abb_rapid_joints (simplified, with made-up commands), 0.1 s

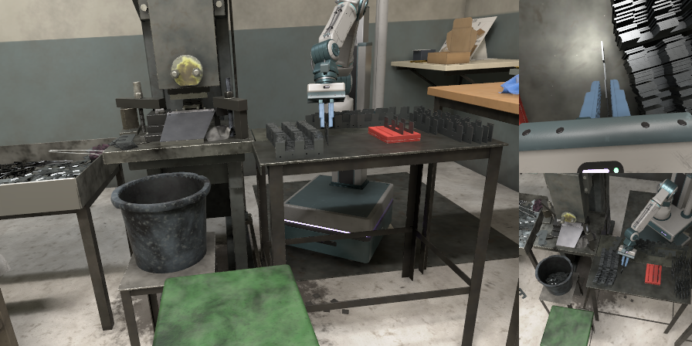R joints -36 33 -29 94 36 35 144, 665 177 750, 39 17 -90, 42 -91 1, 13. Torso joints 256. Base. Camera 1734 579 983, -81 -49 -32, -50 86 -5
MoveAbsJ [-35.8,33.5,-29.4,93.8,35.7,35.4,143.8], v10, fine, tool0;
g_MoveTo 13.1;
Set_torso [256.0];
Set_base [0.0,0.0,0.0];

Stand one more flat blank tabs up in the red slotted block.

MoveAbsJ [-35.5,33.9,-28.7,94.5,36.4,34.2,143.1], v80, fine, tool0;
Set_base [-0.2,0.0,0.0];
